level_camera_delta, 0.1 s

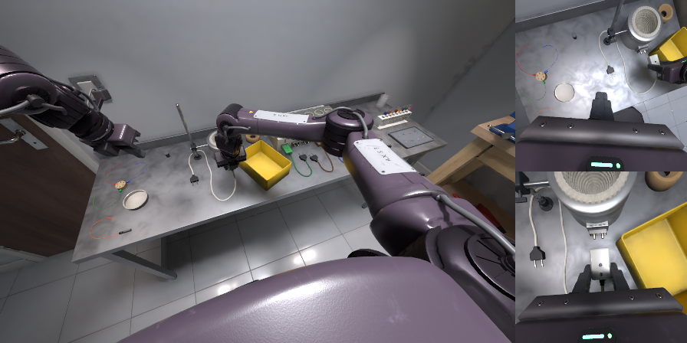R -110 552 470, -11 94 32, 94 0 34, 34. L -352 369 362, 9 94 33, 100 -7 -7, 0. Camera 1453, 0 78 62, 100 0 0

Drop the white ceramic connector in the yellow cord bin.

R500460497500500500466 L500500500500500500501
